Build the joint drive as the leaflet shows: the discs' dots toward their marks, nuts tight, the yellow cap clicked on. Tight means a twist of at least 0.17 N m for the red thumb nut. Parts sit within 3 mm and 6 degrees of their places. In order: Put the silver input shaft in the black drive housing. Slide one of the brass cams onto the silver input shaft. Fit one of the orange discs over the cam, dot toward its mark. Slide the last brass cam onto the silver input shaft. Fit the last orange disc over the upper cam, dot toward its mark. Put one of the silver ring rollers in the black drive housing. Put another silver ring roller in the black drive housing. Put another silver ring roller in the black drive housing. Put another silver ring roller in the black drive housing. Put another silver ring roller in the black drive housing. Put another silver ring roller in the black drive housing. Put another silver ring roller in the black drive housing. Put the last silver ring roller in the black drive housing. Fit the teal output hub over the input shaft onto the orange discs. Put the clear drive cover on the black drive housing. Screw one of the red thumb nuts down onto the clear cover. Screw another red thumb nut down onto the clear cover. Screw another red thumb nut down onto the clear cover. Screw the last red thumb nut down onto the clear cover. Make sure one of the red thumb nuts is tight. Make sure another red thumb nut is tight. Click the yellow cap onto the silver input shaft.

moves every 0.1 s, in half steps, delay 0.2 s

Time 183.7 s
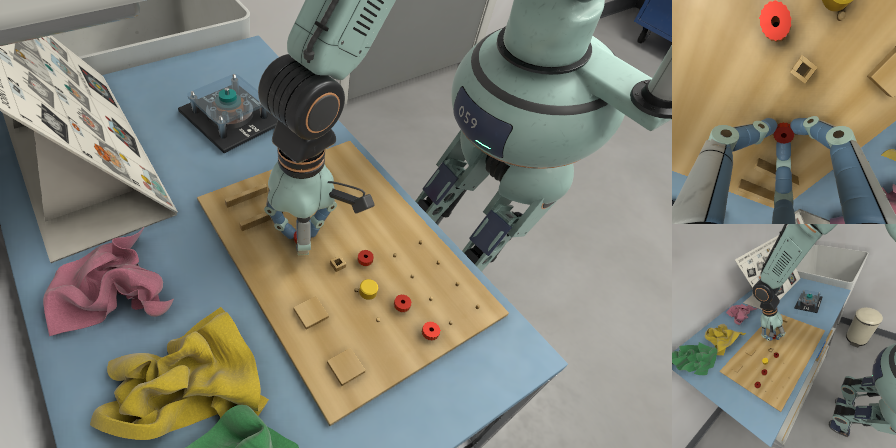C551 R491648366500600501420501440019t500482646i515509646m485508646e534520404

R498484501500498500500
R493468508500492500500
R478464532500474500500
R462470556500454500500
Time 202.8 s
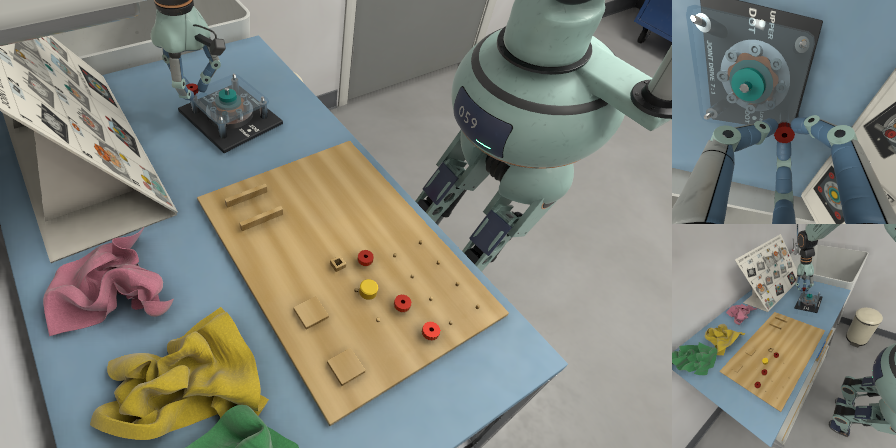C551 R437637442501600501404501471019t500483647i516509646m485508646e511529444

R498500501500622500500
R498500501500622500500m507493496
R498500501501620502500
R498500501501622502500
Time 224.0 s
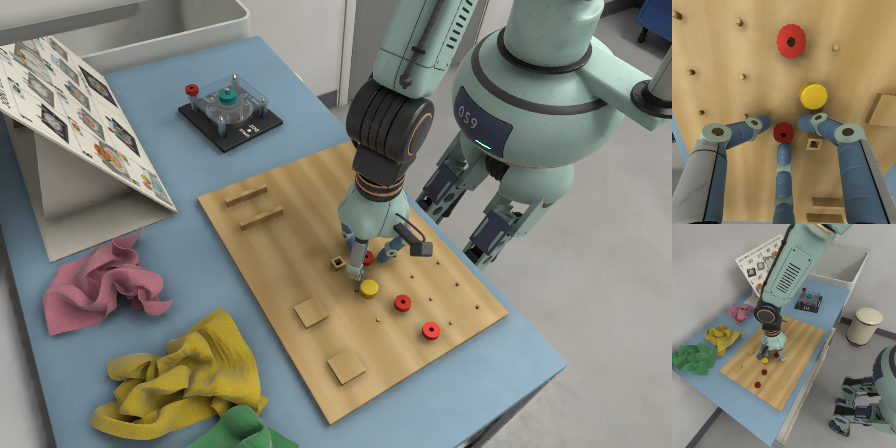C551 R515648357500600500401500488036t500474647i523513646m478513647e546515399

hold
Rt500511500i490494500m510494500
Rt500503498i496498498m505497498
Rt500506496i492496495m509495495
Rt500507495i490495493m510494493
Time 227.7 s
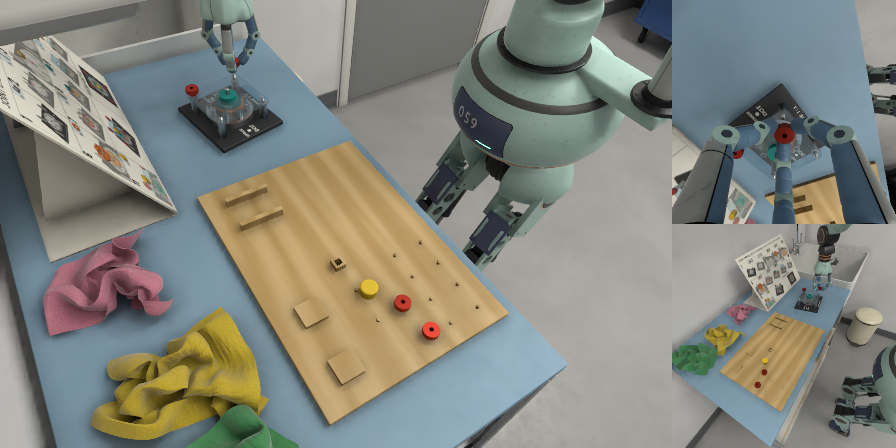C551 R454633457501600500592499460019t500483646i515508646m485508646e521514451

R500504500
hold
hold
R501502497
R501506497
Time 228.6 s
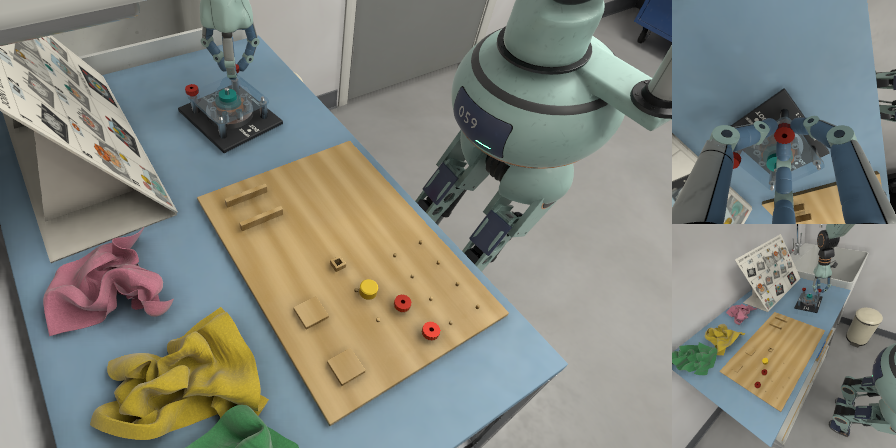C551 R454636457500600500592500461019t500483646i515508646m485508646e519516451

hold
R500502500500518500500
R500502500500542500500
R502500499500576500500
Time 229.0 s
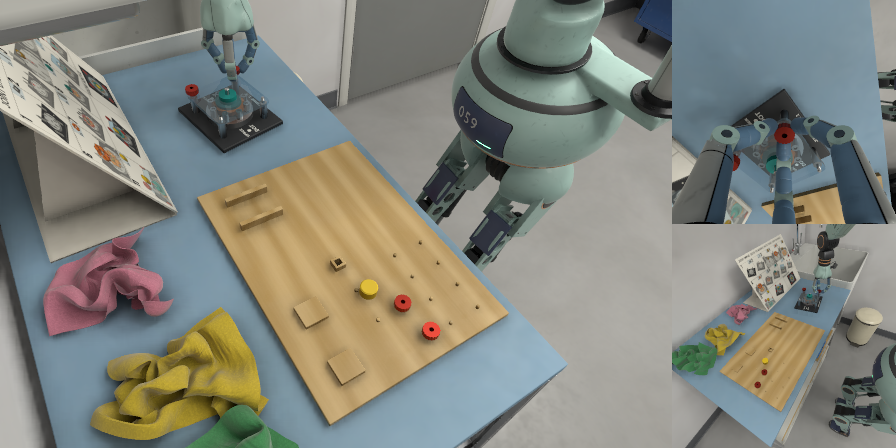C551 R454637457500600500591500460019t500483646i516508646m485508646e519516451

R500500500500604500500
R500502500500618500500i491498496
R500500500500620500500
R502500499499620498500
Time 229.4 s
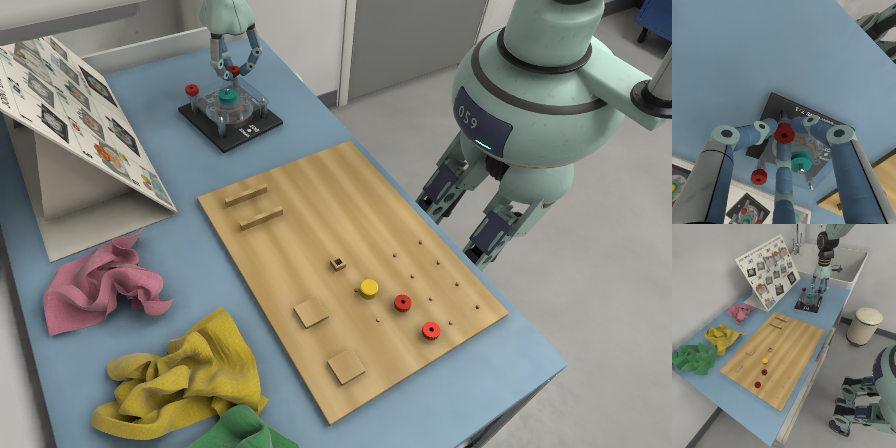C551 R454637457500600501551501414019t500483646i516508646m485509646e519516451

R500500500500622500500m508493495
R500500500500620500500
R501500497498618501500
R499500498498620501500
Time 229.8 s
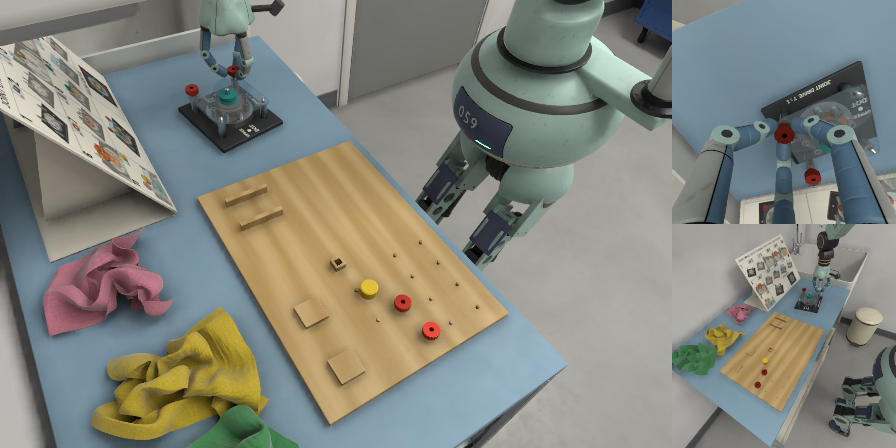C551 R454637457500600501464501407019t500483646i516508646m485508646e519516451

R500500500500620500500
R500500500500620500500
R499500498500620500500
R499500498500618500500
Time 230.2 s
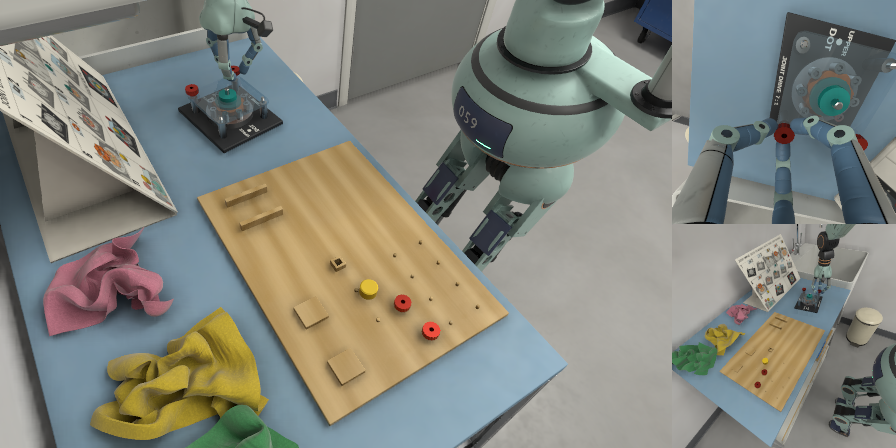C551 R454637457500600501405501470019t500483646i515508646m484508646e519516451

R500500500500620500500
R500500500500620500500
R500500500500620500500
R500500500499620503500
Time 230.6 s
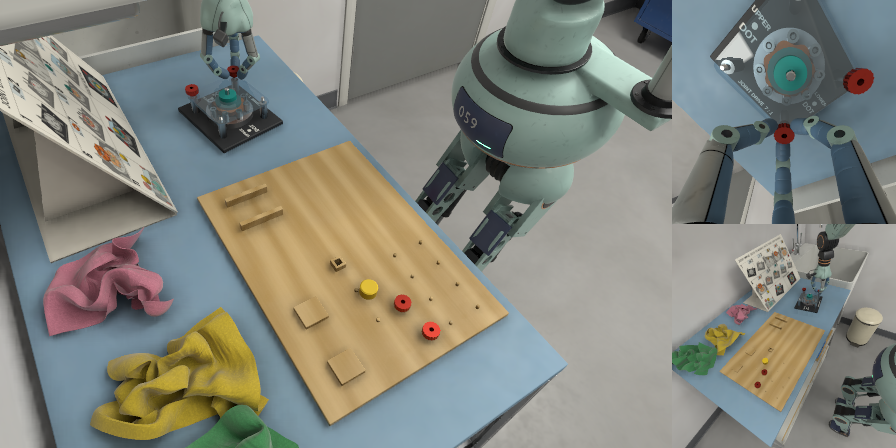C551 R454637457501600501417500555019t500483646i515508646m484508646e519516451

R500500500501618502500i492497497m510495496
R500500500500620500500
R500500500500620500500
R500500500500622500500
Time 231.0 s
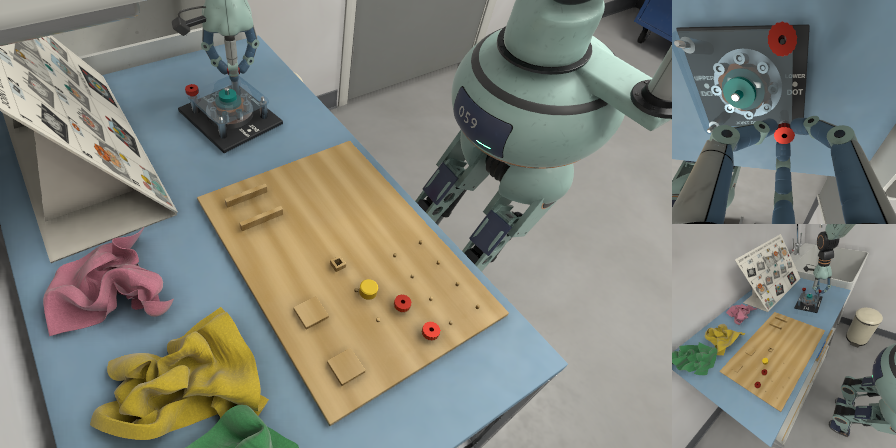C551 R454637457501600501491499600019t500483646i515509646m484508646e519516451

R500500500500620500500
R500500500500620500500
R500500500501614502500
R500500500501588502500
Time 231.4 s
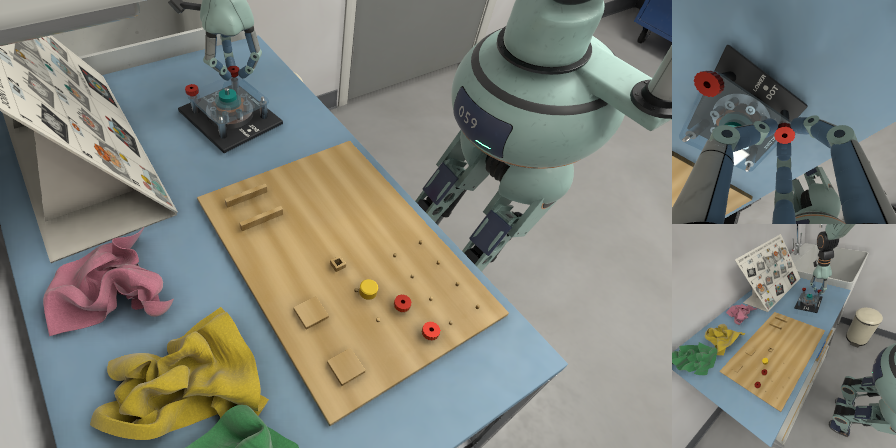C551 R454637457501600500573499569019t500483646i516508646m485509646e519516451

R500500500500556500500
R500500500500526500500
R500500500500508500500
hold
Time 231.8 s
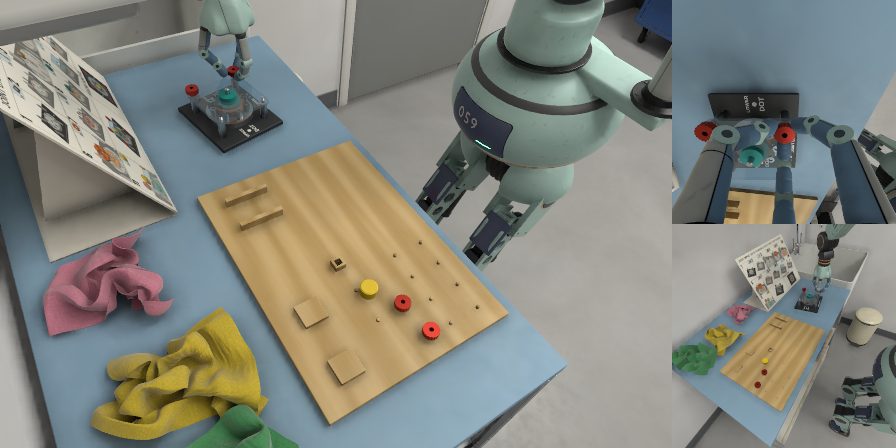C551 R454637457500600501598500519019t500483646i516508646m485509646e519516451

Rm508493495
Rt500505498i493498497m506495497
Rt500502499i498499499m502498499
R500500500500496500500t500499500i501501500m499501500
R500500500500484500500t500497500i503502500m497502500
R500500500500466500500t500497500
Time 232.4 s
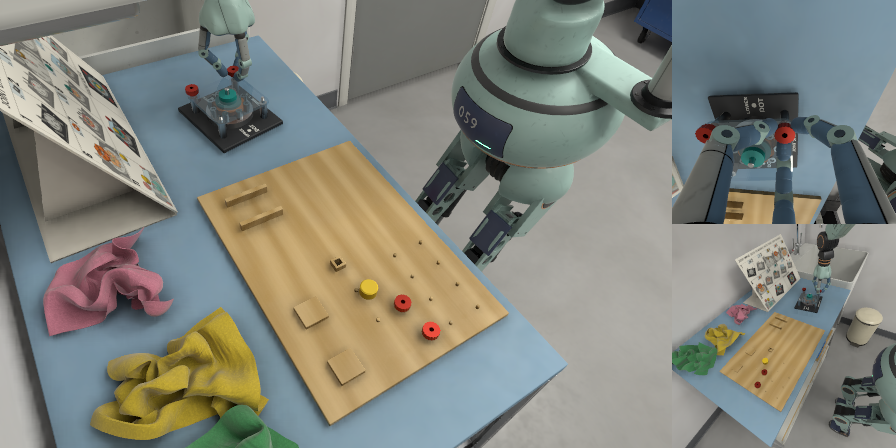C551 R454637457500600501598500518020t500483646i517508646m484509646e519516451

R500500500500432500500
R500500500500400500500t500498500
R500500500500382500500m499501500
R500500500500380500500i500501500
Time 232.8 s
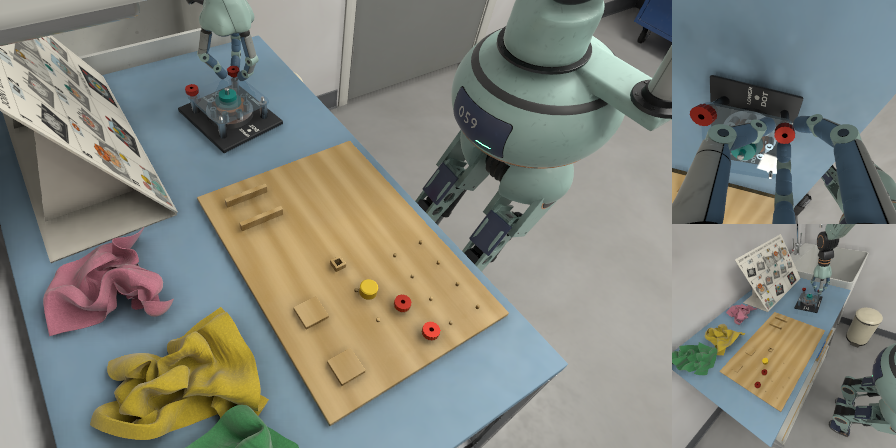C551 R454637457500600501585499553026t500479646i519510646m482510646e519516451

R501500502500380500500t500499500
R501500502500380500500
R500500500500380500500
R500500500500382500500
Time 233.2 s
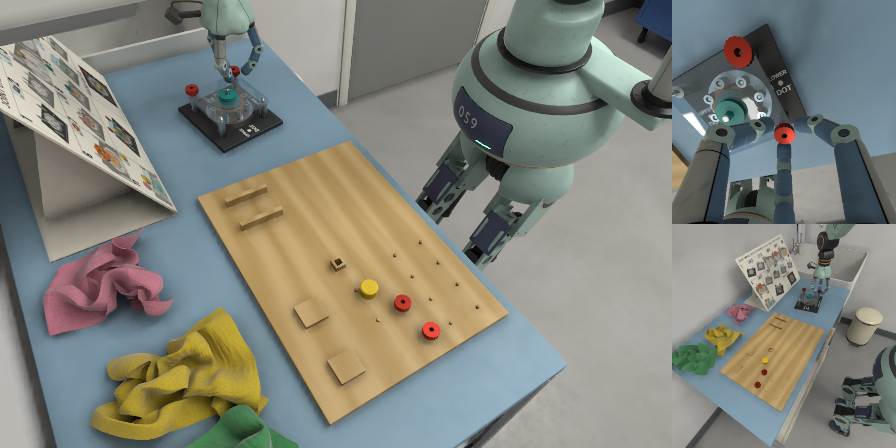C551 R454637457500600501511499599028t500478646i519511646m481511646e519516451

R500500500500382500500
R500500500502380499500
R500500500502380499500
R500500500500380500500
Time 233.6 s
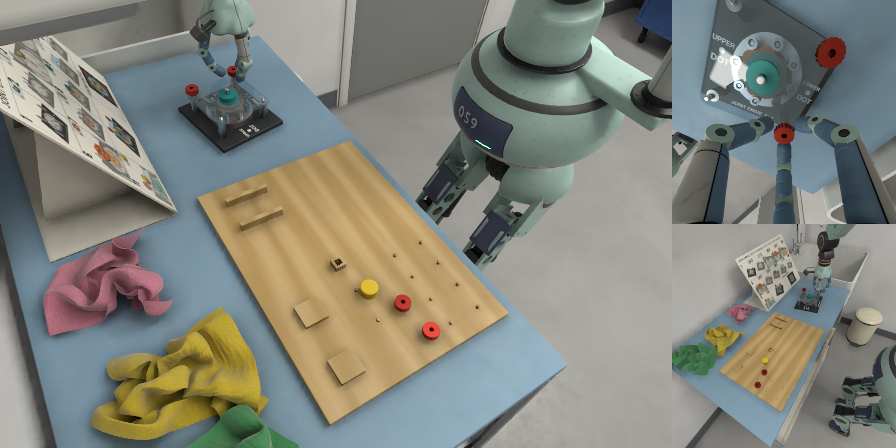C551 R454637457500600500430500571028t500478646i519511646m481511646e519516451

R500500500499380498500
R500498500500380500500
R500500500500378500500
R500500500500380500500
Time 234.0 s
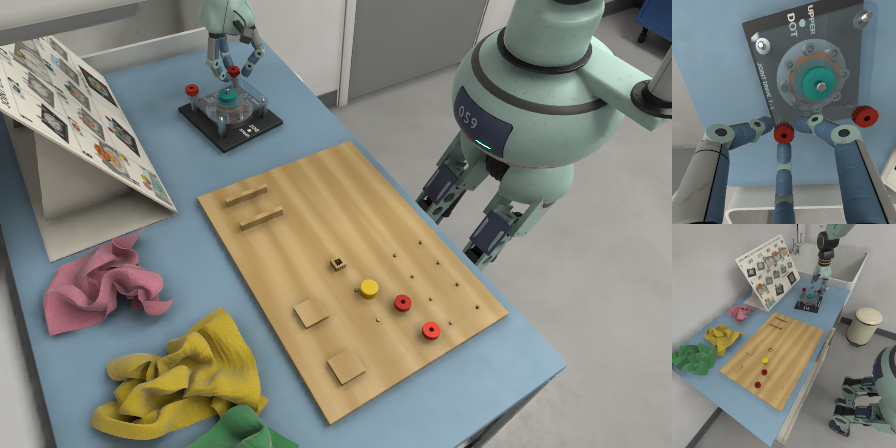C551 R454637457500600500401501489028t500478646i519511646m481511646e519516451

R500500500502382499500
R500500500502382499500
R500500500500380500500
R500500500500380500500
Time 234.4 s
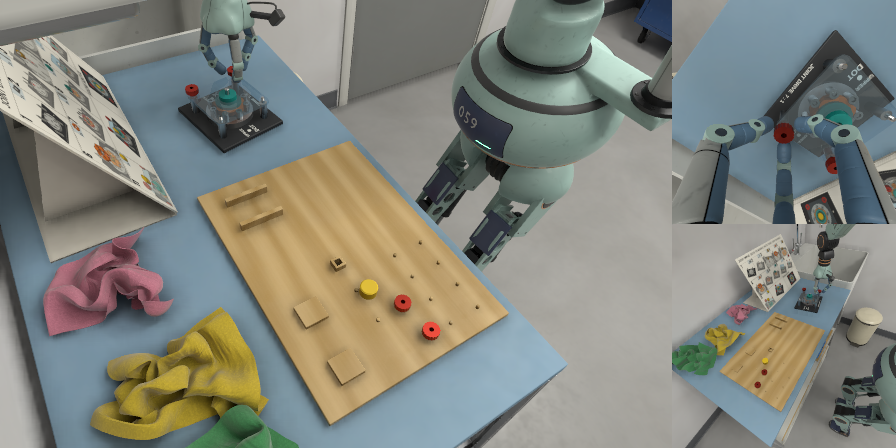C551 R454637457500600501446501416028t500478646i519511646m481511646e519516451

R500500500500378500500
R500500500500380500500
R500500500500380500500
R500500500500386500500
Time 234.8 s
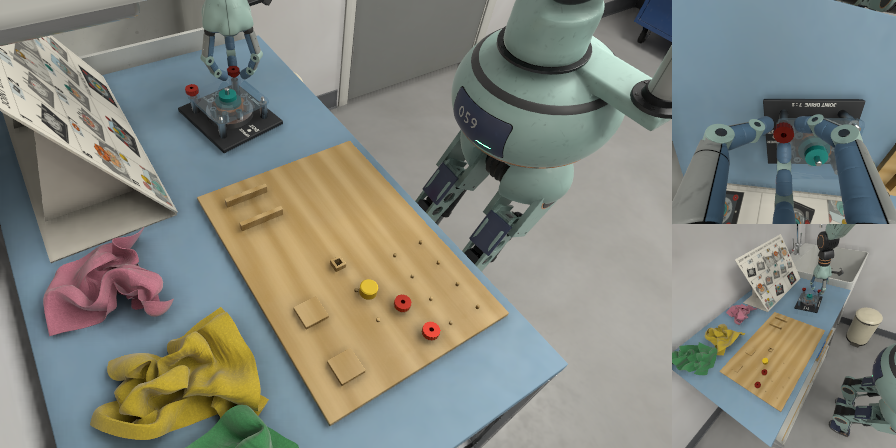C551 R454637457500600500533500406028t500478646i519511646m481511646e519516451

R500500500500404500500
R500500500500428500500
R500500500500460500500
hold
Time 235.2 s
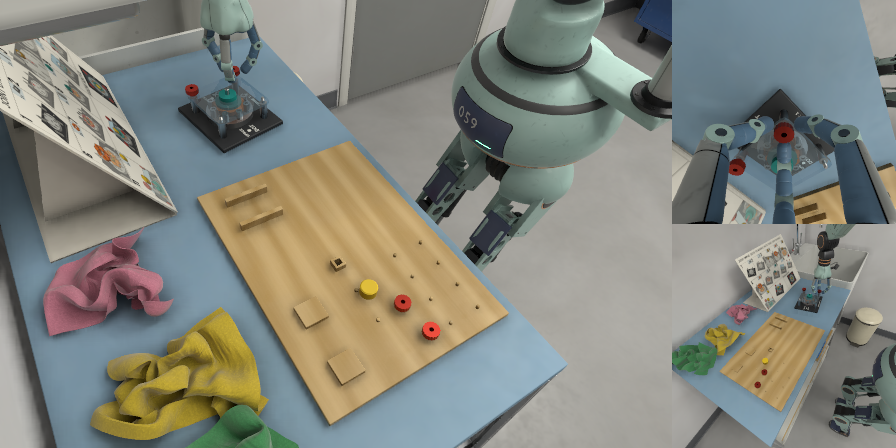C551 R454637457500600500589500455028t500478646i519511646m481511646e519516451

hold
hold
Rt500504500i497498500m504498500
hold
R500500500500502500500t500504500i497498500
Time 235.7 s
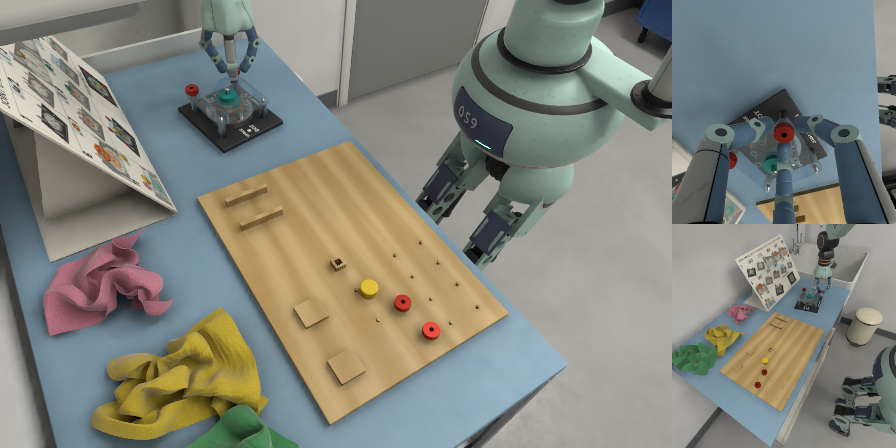C551 R454637457501600500594500466028t500478646i519511646m481511646e519516451

R500500500500504500500t500504500i496498500m504497500
R500500500500516500500t500499500i496498500m504497500
R500500500500534500500t500501499i498499499m502499499
R500500500500568500500t500505498i495497497m505496497
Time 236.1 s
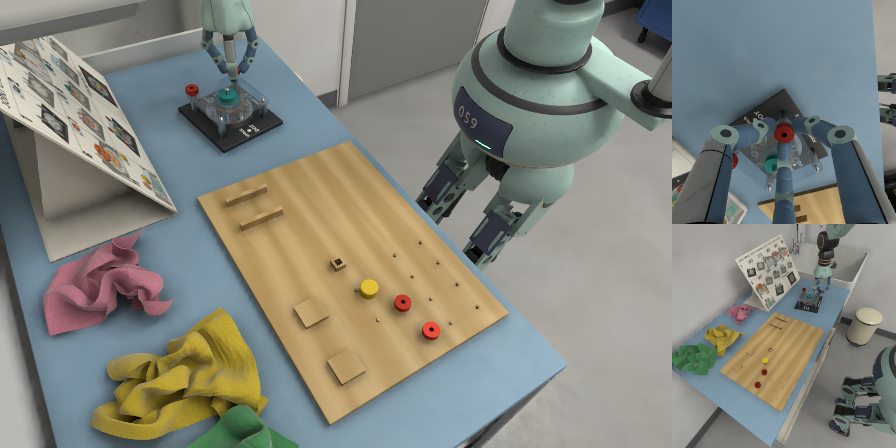C551 R454637457500600500593500463021t500482647i516509647m485509647e519516451

R500500500500602500500t500509496i491496495m509494494
R500500500500616500500t500508497
R500500500500620500500m508493495
R500500500500618500500
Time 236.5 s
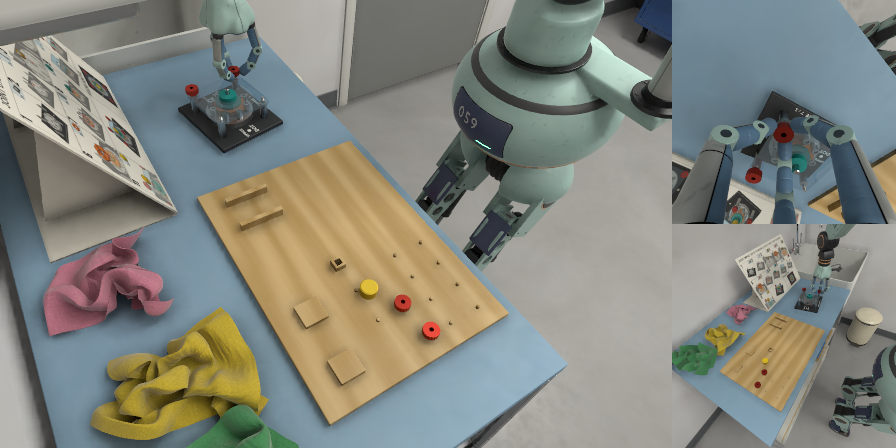C551 R454637457500600500557500418019t500482646i516508646m486510646e519516451

R500498500500622500500i491497496
R500498500500620500500
R500500500500620500500
R500500500500620500500
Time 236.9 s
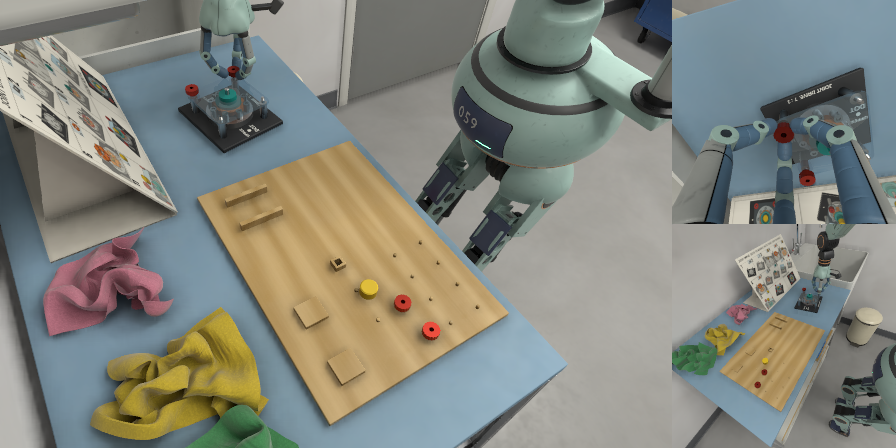C551 R454637457500600501471501404019t500482646i515508646m486509646e519516451

R500498500500618500500
R500500500500618500500
R500500500498620501500
R500498500498622501500
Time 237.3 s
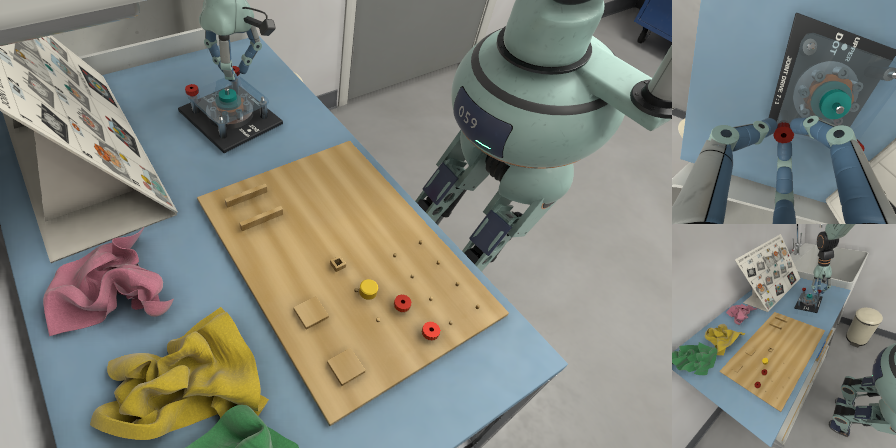C551 R454637457500600501408501462019t500482646i515508646m485509646e519516451

R500498500500620500500
R500500500500618500500
R500500500500620500500i492498496m508492495
R500500500500622500500
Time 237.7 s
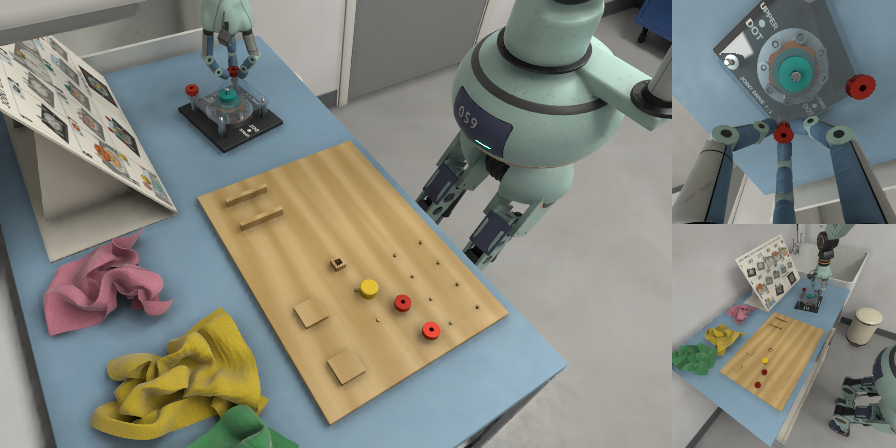C551 R454637457501600501413500549019t500482646i515508646m485509646e519516451

R500500500500620500500
R502498499500620500500
R502498499501618502500
R500500500501622502500
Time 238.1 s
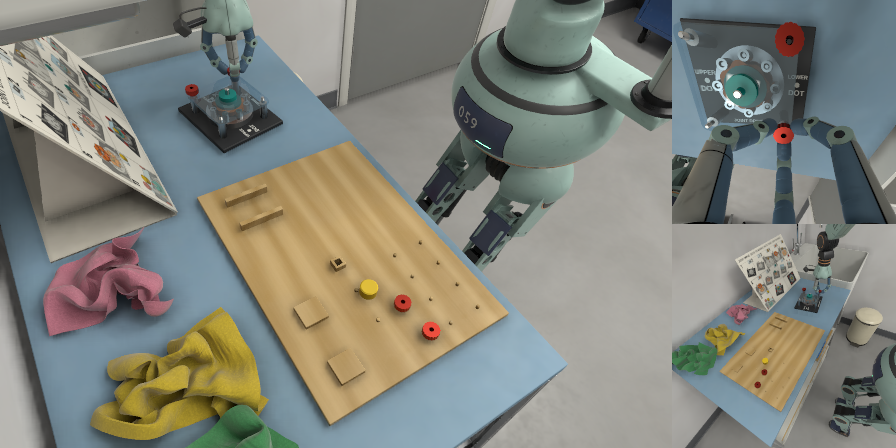C551 R454637457501600500483500599019t500483646i515509645m485509646e519517451

R500500500500620500500
R500498500500620500500
R499498498500616500500
R499500498500596500500
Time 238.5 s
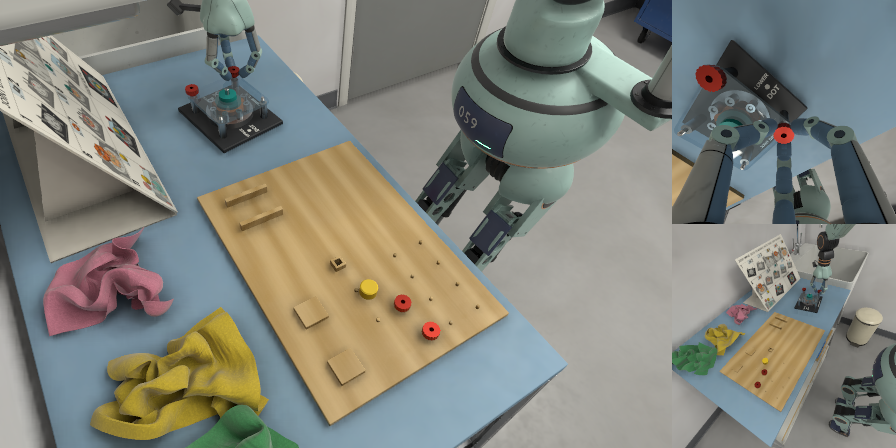C551 R454637457501600500567499574019t500483646i515509646m485509646e519517451

R500500500500570500500
R500498500500540500500
hold
hold
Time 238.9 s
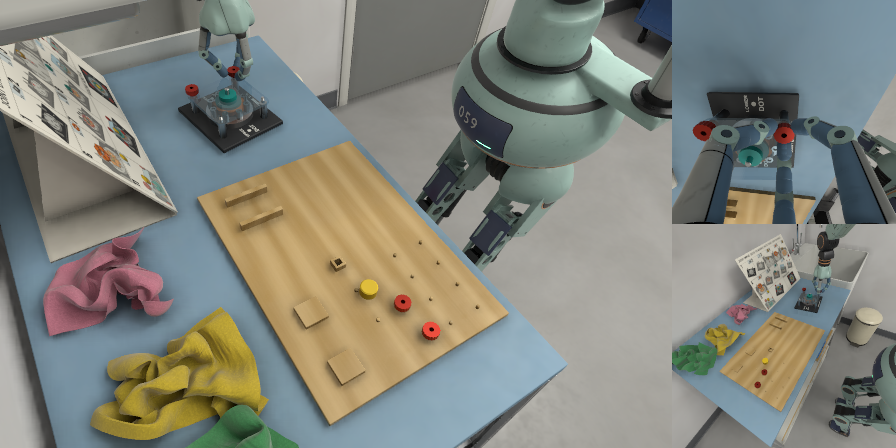C551 R454637457501600500598499520019t500483646i515509646m485509646e519517451

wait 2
Rt500505498i494497497m507494496
R500500500500496500500t500502499i498499499m502498499
R500500500500484500500t500499500i501501500m499501500
R500498500500466500500t500497500i503502500m497501500
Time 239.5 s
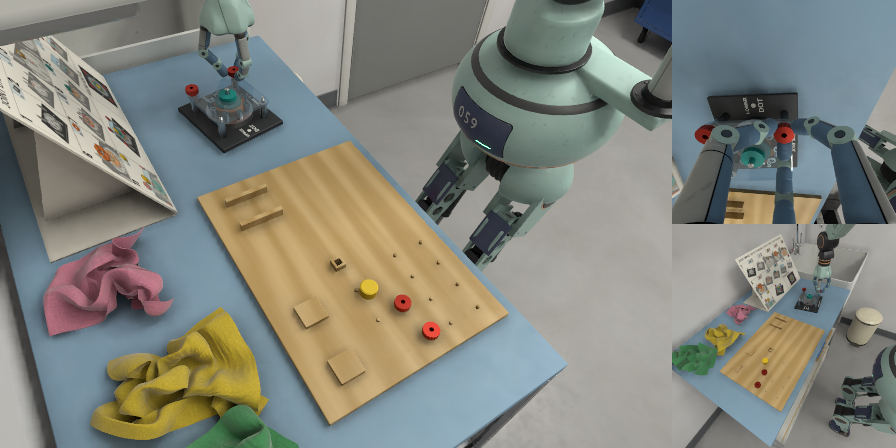C551 R454637457501600500599499517019t500483646i515509646m485509646e519517451

R500498500500430500500t500497500m498501500
R502500499500398500500
R500502500500382500500t500498500m499501500
R500500500500380500500i501500501m499501500
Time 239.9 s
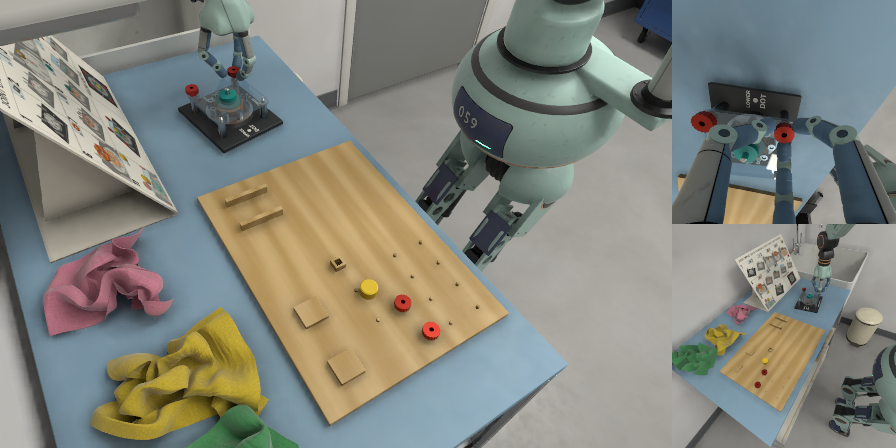C551 R454637457501600500590499544024t500480646i517511646m483510646e519516451

R500500500500382500500
R500500500500382500500i501500501m499500500
R500500500500380500500m499500500
R500500500500378500500t500499500
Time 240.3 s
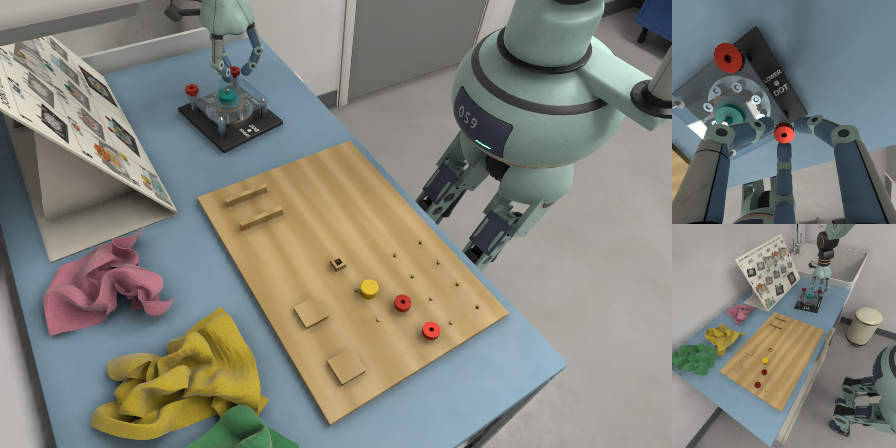C551 R454637457501600501522499598027t500478646i519511646m482511646e519516451

R500500500500380500500
R500500500500380500500
R500500500500380500500
R500500500500380500500
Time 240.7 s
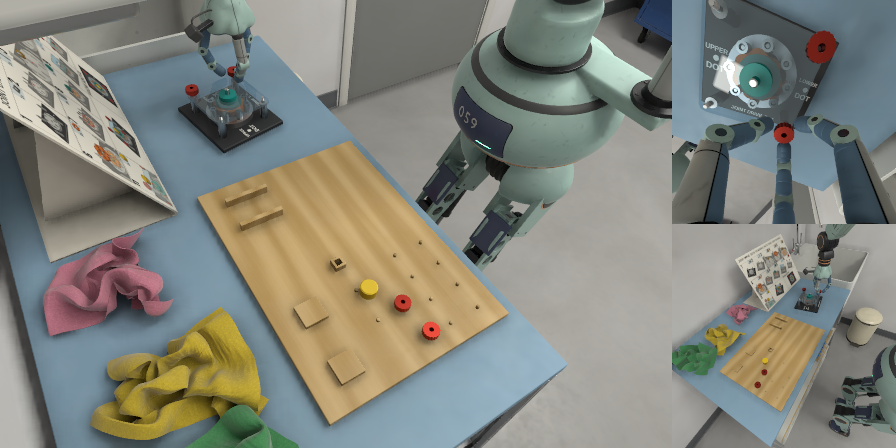C551 R454637457500600501438500578029t500478646i519511647m481511646e519516451

R500500500500380500500
R500500500500380500500
R500500500502380499500
R500500500502380499500
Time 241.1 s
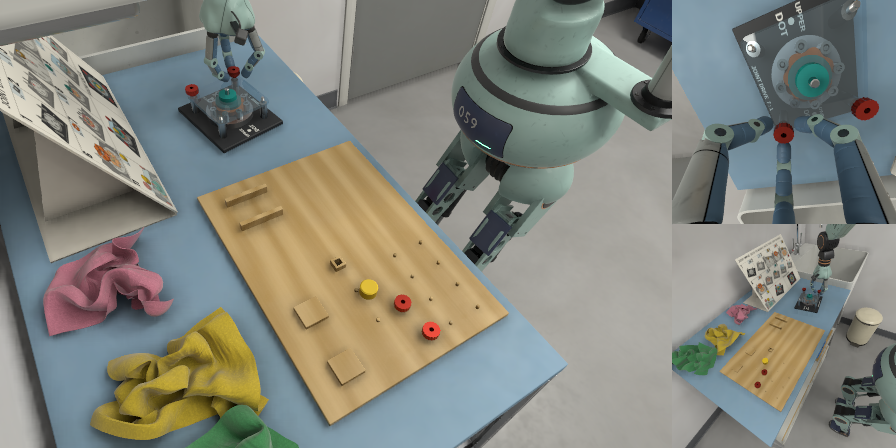C551 R454637457500600500400500500029t500477646i519511647m481511646e519516451

R500500500499382498500
R500500500499382498500
R500500500500380500500
R500500500501380502500
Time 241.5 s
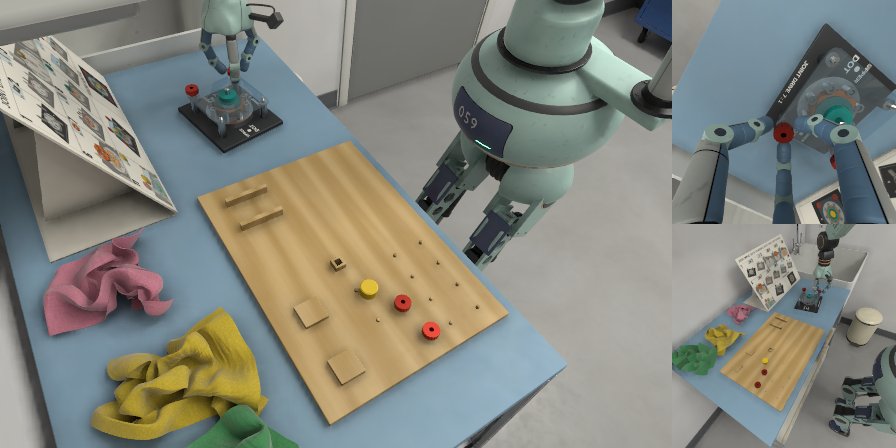C551 R454637457501600500438501422029t500477646i519511647m481511646e519516451

R500500500500380500500
R500500500500380500500
R500500500500380500500
R500500500500386500500
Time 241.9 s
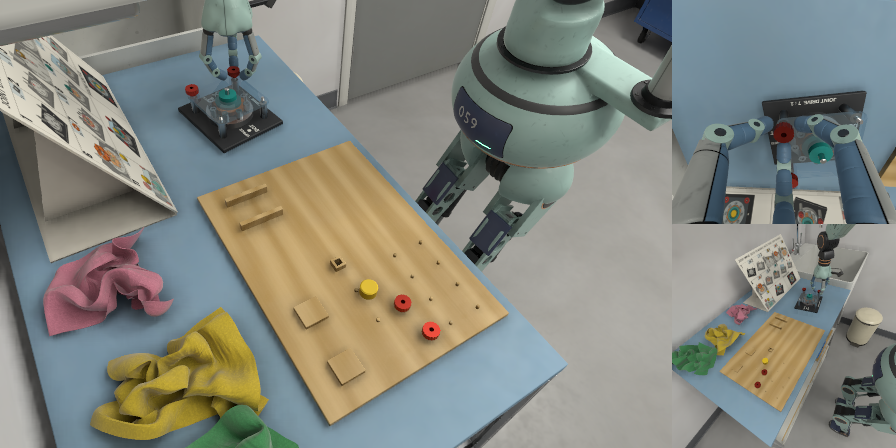C551 R454637457500600500522500402029t500477646i519511647m481511646e519516451

R500500500500404500500
R500500500500430500500
R500500500500462500500
hold
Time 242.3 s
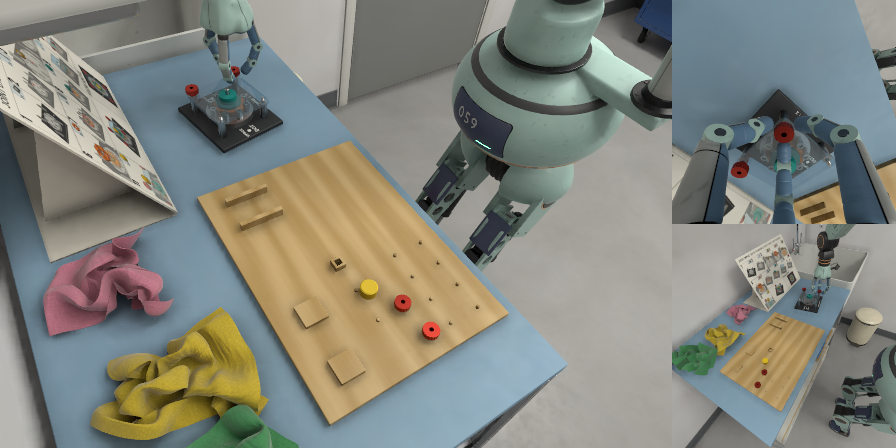C551 R454637457501600500587499450029t500477646i519511647m481511646e519517451

hold
hold
Rt500510500i496497500m504498500
hold
Rt500504500i495497500m504498500
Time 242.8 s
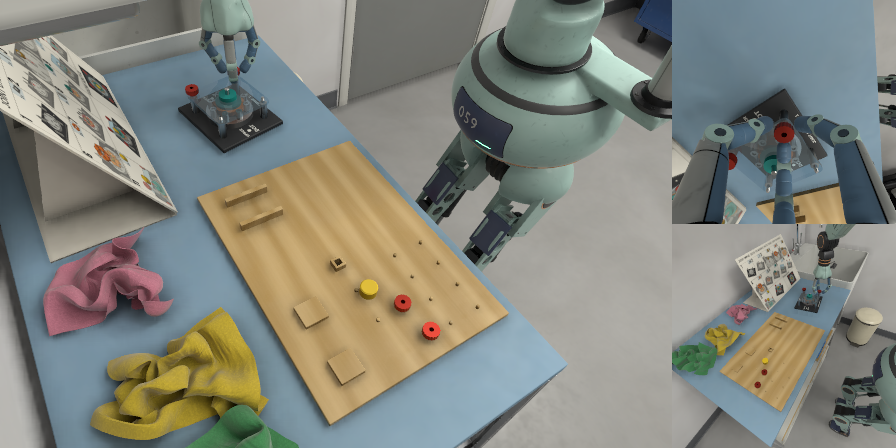C551 R454637457501600500594499465029t500477646i519511647m481511646e519517451

R502500499500504500500t500499500i497499500m504498500
R502500499500516500500t500504498i497498498m502499499
R500500500500534500500t500508497i494496496m505497497
R500502500500570500500t500512495i490495494m509495495
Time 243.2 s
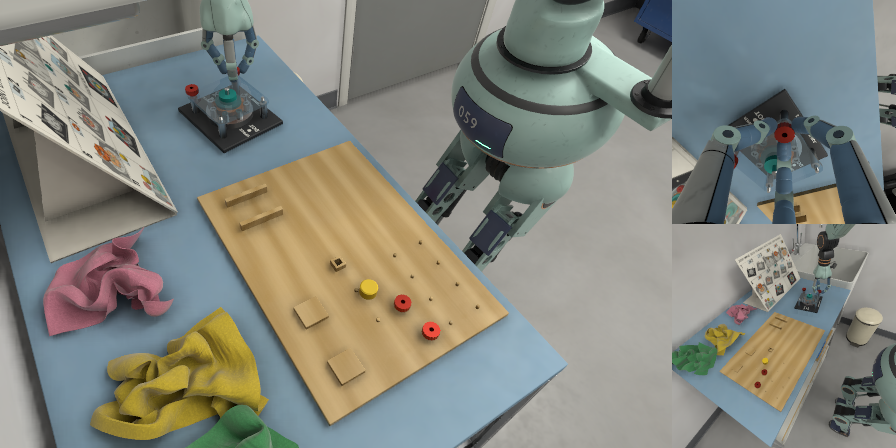C551 R454637457501600500593499464021t500482647i516509647m484509647e519516451

R500500500500602500500m508494495
R502500499500616500500t500510496
R502500499500620500500i490496496
R502500499500622500500t500509496m508493496
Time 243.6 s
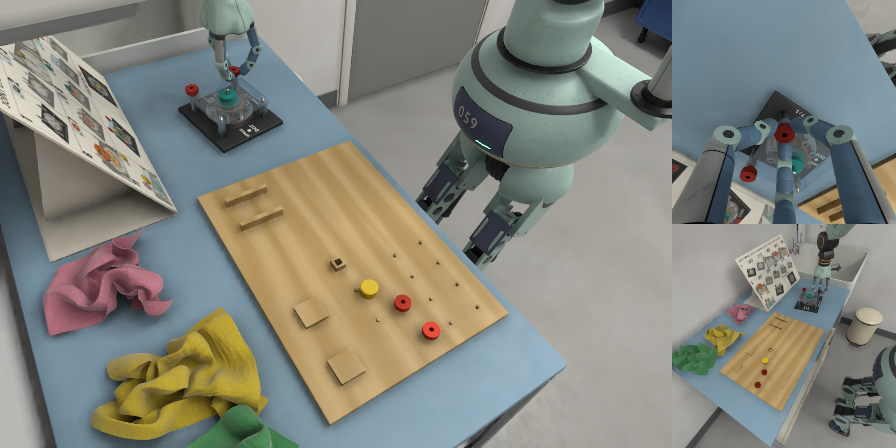C551 R454637457500600500566500425019t500483647i516508646m485510646e519516451

R499500498500622500500
R499500498500620500500
R499500498500620500500
R499500498500620500500
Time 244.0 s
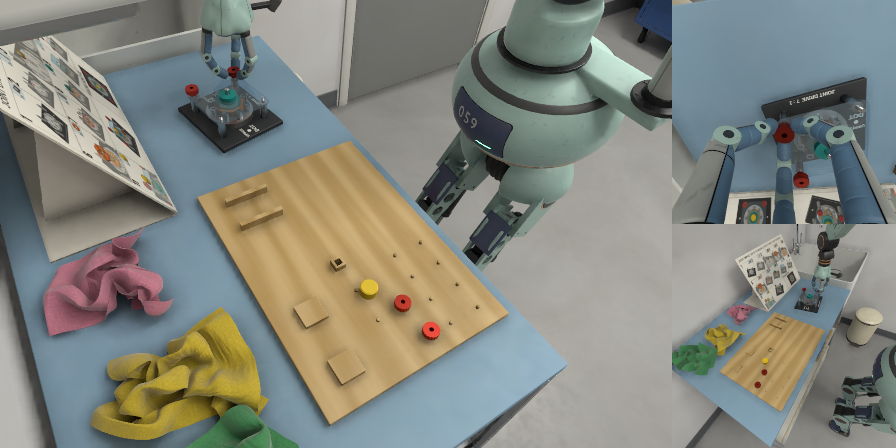C551 R454637457500600501482501402019t500483647i515508646m485509646e519516451

R499500498500620500500
R499500498498620501500
R499500498498620501500
R500500500500620500500
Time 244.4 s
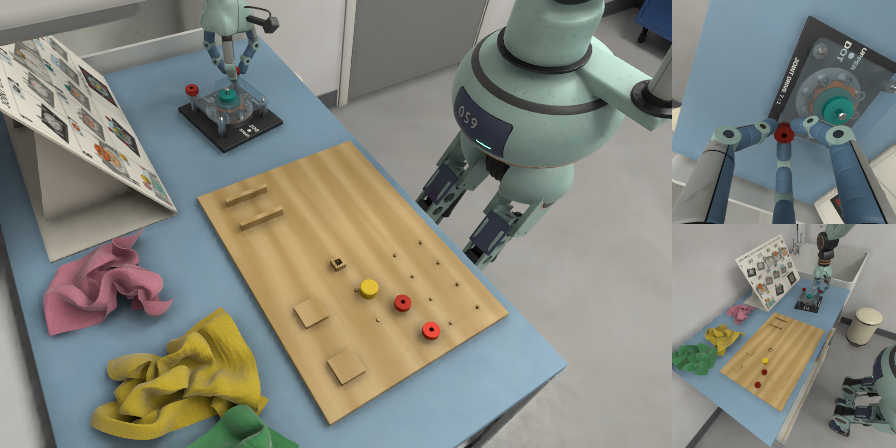C551 R454637457501600501412501452019t500483647i515508646m485509646e519517451

R500500500500620500500
R500500500500620500500
R498500501500620500500
R498500501500620500500
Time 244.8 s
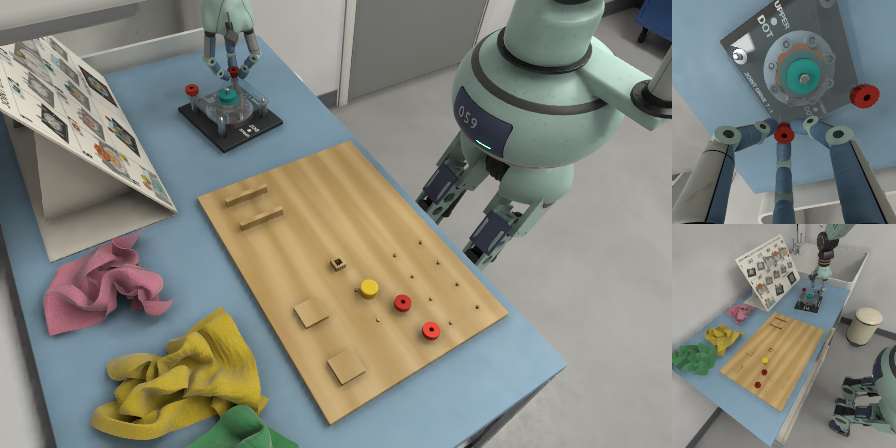C551 R454637457501600501408500539019t500483647i515508646m484509646e519516451

R500500500501620502500
R500500500501622502500
R500500500500622500500
R500500500500622500500
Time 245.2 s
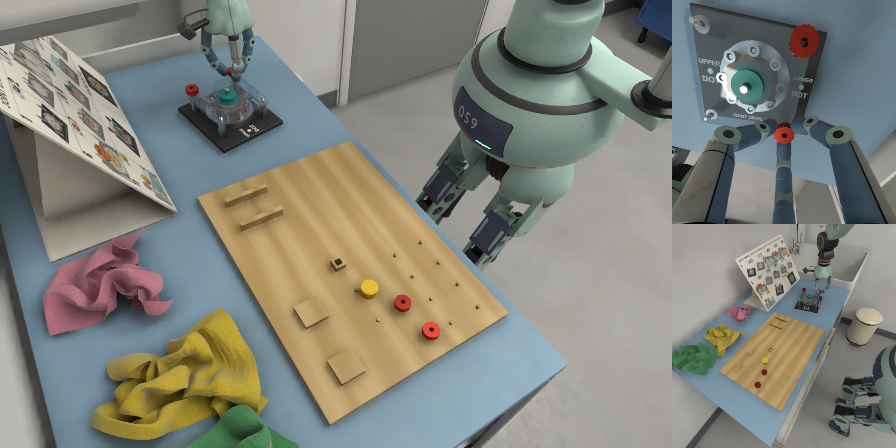C551 R454637457501600501472499596019t500483647i515508646m484509646e519517451

R500500500500618500500
R500500500500620500500
R500500500500616500500
R500500500500596500500
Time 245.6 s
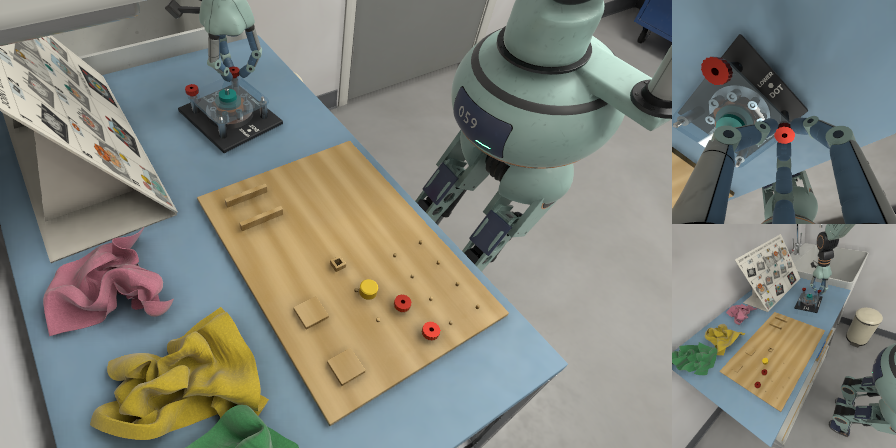C551 R454637457501600501559499581019t500484647i515509646m484509646e519517451

R500500500501570502500
R502500499500540500500
hold
R500500500500502500500
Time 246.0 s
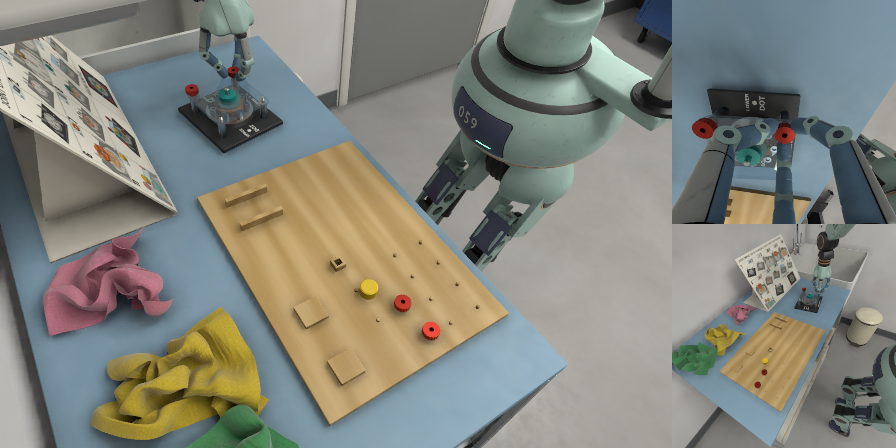C551 R454637457500600500597500523019t500484647i515509646m484509646e519517451

Rm508492495
hold
Rt500507498i493496497m506494497
R500500500500498500500t500502499i498499499m502498499
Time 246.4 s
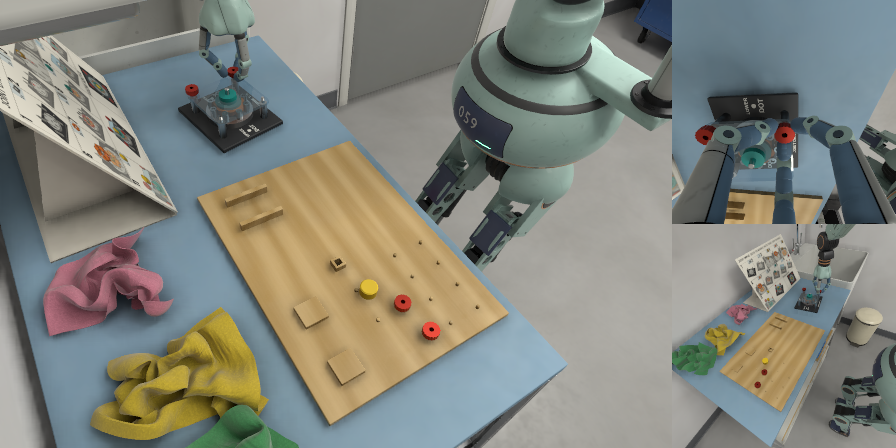C551 R454637457500600500599500517019t500484647i516508647m485509646e519517451

R500500500500496500500t500499500i501501500m499501500
R500500500500484500500t500497500i503502500m497502500
R500500500500466500500t500496500i504502500m496502500
R500500500500430500500m497502500
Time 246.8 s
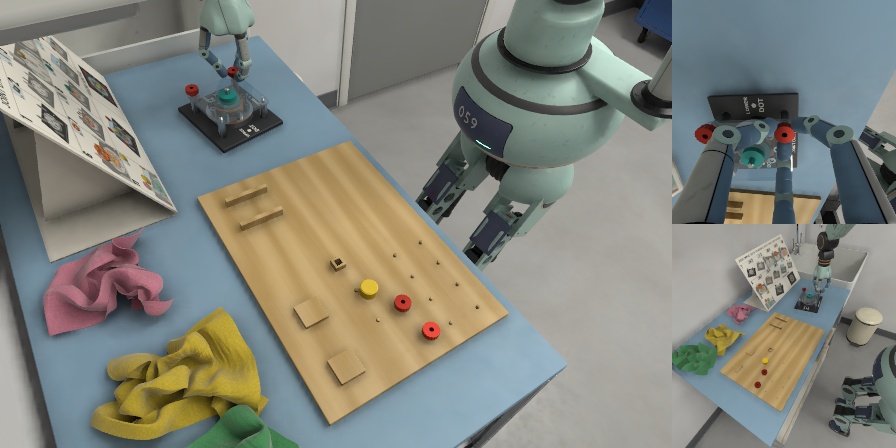C551 R454637457500600500598500519022t500482647i517509647m484509647e519517451

R500500500500398500500t500497500i502501500m499501500
R500500500500384500500i500501500
R500500500500382500500
R500500500500380500500
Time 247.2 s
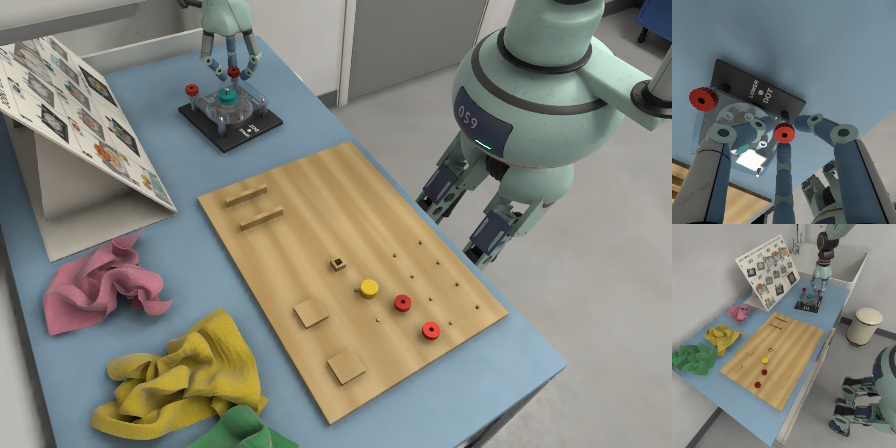C551 R454637457500600500571499571029t500478647i520511647m481511647e519517451

R500500500500380500500
R500500500500382500500
R500500500500382500500
R500500500500380500500
